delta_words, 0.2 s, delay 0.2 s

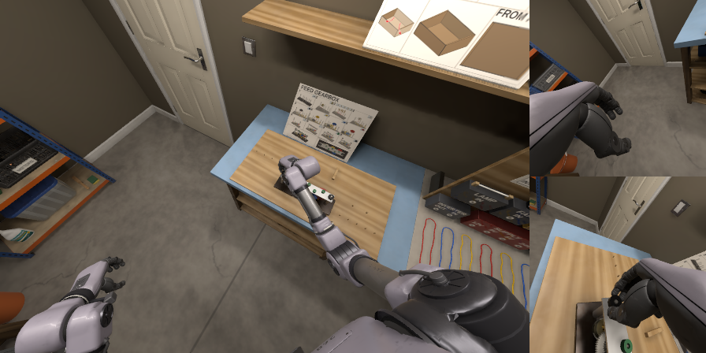R 95 746 416, -1 100 -1, -42 0 91, 17, tips 15 31 124, 22 64 125, 5 63 125, -12 41 58, -27 38 53. L -477 665 -11, 0 100 0, 49 0 -87, 44, tips 15 -18 124, 23 -76 126, 5 -76 125, -13 -76 122, -34 -77 109. Base. Head -29 62. Camera 871, 0 88 47, 100 0 0

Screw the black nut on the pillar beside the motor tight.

R away 2 cw 53 tipright 1 close 15t502517495i499491497m500493497r500501498l500501498 L right 0 open 1t500501500i500500500r500500500l500500500 B500500500 E500499
